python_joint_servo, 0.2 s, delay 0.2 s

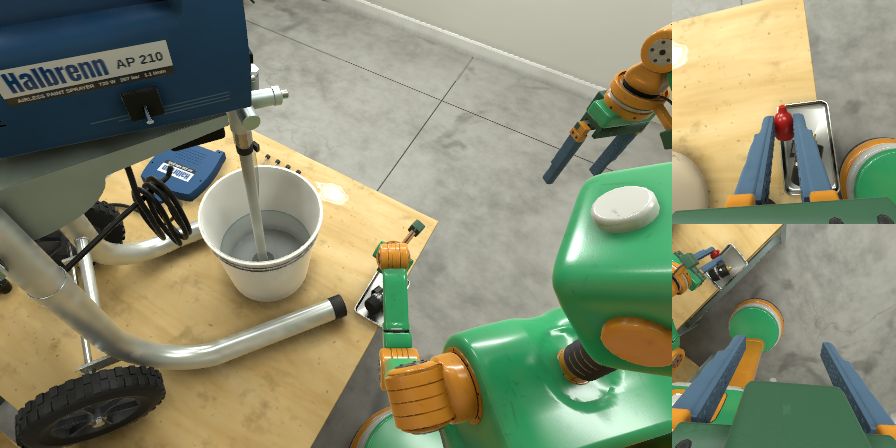R joints 159 19 -141 61 -30 111 -158, 336 -183 526, 0 0 -100, 0 -100 0, 80. L joints 16 -9 -12 97 5 -87 146, 437 36 142, 42 -28 -86, -72 -69 -13, 18. Torso joints 676. Camera -13 345 1023, 54 -19 -82, -24 -97 6
right.servo_j([2.775, 0.336, -2.460, 1.056, -0.522, 1.938, -2.751])
right.gripper.move(0.080)
left.servo_j([0.288, -0.166, -0.210, 1.694, 0.083, -1.513, 2.543])
left.gripper.move(0.018)
torso.move(0.676)

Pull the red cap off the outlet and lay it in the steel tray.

right.servo_j([2.774, 0.336, -2.460, 1.054, -0.522, 1.939, -2.751])
left.servo_j([0.271, -0.149, -0.184, 1.384, 0.202, -1.245, 2.521])
left.gripper.move(0.000)
